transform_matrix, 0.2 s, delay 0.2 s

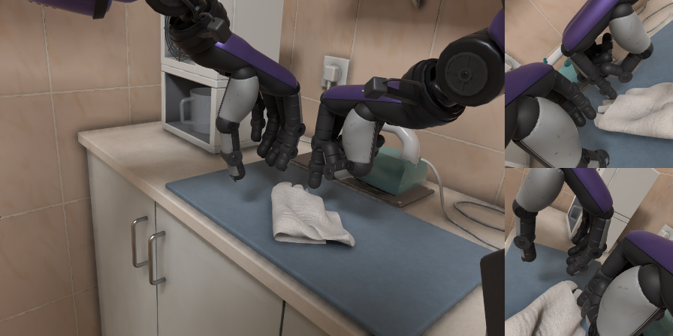R 875 -339 916, 18 26 -95, 89 36 27, 0, tips 37 77 141, 30 84 218, 11 76 130, -17 70 116, -39 68 105. L 878 -229 937, 4 -4 -100, -66 75 -5, 66, tips 26 -36 217, 37 -128 220, 7 -128 219, -22 -129 213, -48 -132 191. Camera 169 -256 1204, 93 5 -37, 8 -99 7
right matrix: -0.408 0.895 0.180 0.875 0.897 0.357 0.262 -0.339 0.171 0.268 -0.948 0.916; gripper: 0.000; thumb: 0.037 0.077 0.141; index: 0.030 0.084 0.218; middle: 0.011 0.076 0.130; ring: -0.017 0.070 0.116; little: -0.039 0.068 0.105
left matrix: -0.747 -0.664 0.040 0.878 -0.665 0.746 -0.036 -0.229 -0.006 -0.054 -0.999 0.937; gripper: 0.066; thumb: 0.026 -0.036 0.217; index: 0.037 -0.128 0.220; middle: 0.007 -0.128 0.219; ring: -0.022 -0.129 0.213; little: -0.048 -0.132 0.191

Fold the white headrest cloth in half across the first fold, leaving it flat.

right matrix: -0.383 0.904 0.190 0.884 0.909 0.332 0.252 -0.335 0.164 0.269 -0.949 0.909; thumb: 0.037 0.077 0.140; little: -0.039 0.067 0.104
left matrix: -0.753 -0.658 0.025 0.873 -0.658 0.752 -0.025 -0.228 -0.003 -0.035 -0.999 0.933; middle: 0.007 -0.127 0.219
